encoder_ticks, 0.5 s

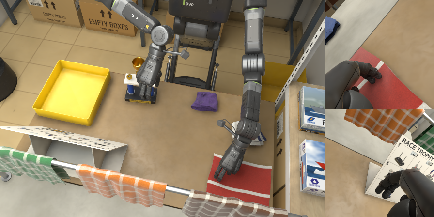R joints 114 27 -112 100 71 -75 94, 532 -106 258, 0 0 -100, 96 -29 0, 57, tips 15 11 125, 24 83 125, 6 83 125, -10 40 66, -21 39 60. L joints 55 11 -17 36 34 -54 -24, 684 233 17, 0 0 -100, -94 34 0, 88, tips 15 5 124, 24 -99 125, 6 -99 125, -10 -40 66, -21 -39 60. Torso joints 346. Base. Camera 1177 70 1173, -53 -11 -84, -22 98 1
3347,2351,770,3186,2855,1192,3114,57,15,11,125,24,83,125,6,83,125,-10,40,66,-21,39,60,2677,2174,1855,2462,2434,1428,1776,88,15,5,124,24,-99,125,6,-99,125,-10,-40,66,-21,-39,60,346,0,0,2048

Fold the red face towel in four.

3347,2351,770,3186,2855,1192,3113,57,15,10,125,24,83,125,6,83,125,-10,40,66,-20,39,60,2654,2151,1839,2506,2400,1417,1832,88,15,5,125,24,-99,126,6,-99,126,-10,-40,66,-21,-39,59,346,0,0,2048
